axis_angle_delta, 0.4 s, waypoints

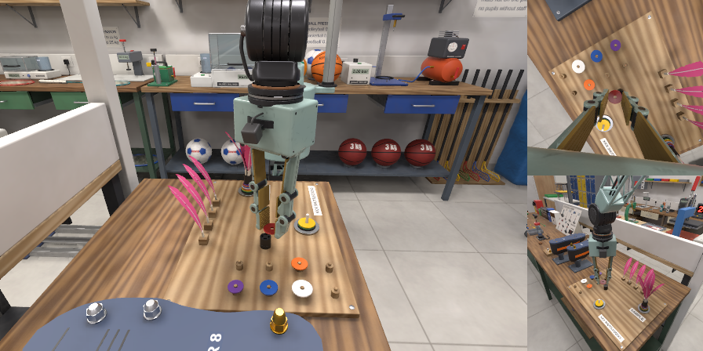R 930 -67 75, 2 -1 -100, -60 -80 -1, 33. Camera 1383 -77 411, -89 -1 -46, -2 100 0

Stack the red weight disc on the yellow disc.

position: -5.8 6.5 -0.3; rotation: 0.29 0.95 0.04 1.2; gripper: 2.5
